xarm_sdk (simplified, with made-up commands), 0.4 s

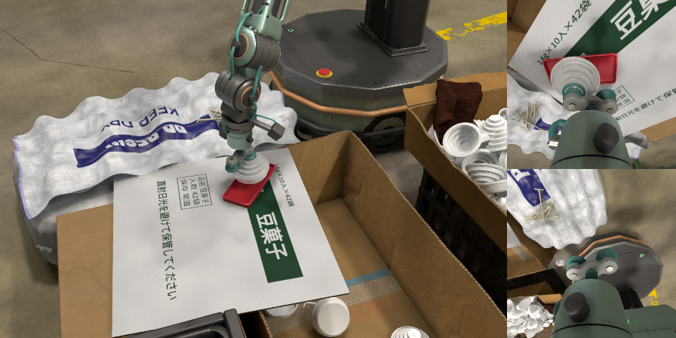R 383 63 523, 0 0 -100, 0 -100 0, 40. L 522 549 304, 1 -4 -100, 87 49 -1, 0. Camera 706 1392 997, -19 -75 -63, -96 27 -3
right.set_servo_cartesian([383.0, 62.7, 523.2, 180.0, -0.1, 0.1])
right.set_gripper_position(850)
left.set_servo_cartesian([522.1, 548.6, 303.7, -179.4, 2.2, 119.5])
left.set_gripper_position(0)

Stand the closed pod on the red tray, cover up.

right.set_servo_cartesian([383.0, 62.8, 523.1, 180.0, -0.1, 0.1])
left.set_servo_cartesian([524.0, 552.5, 297.3, -180.7, 2.2, 119.2])
